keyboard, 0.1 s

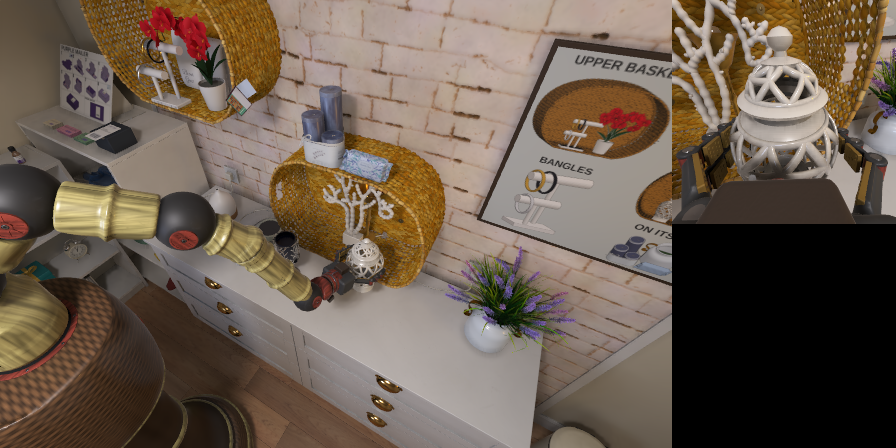R 111 845 680, 68 27 68, 71 0 -70, 119. Base. Camera 1113, 0 70 71, 100 0 0

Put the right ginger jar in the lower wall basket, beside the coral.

> d9 f2 w16 x8
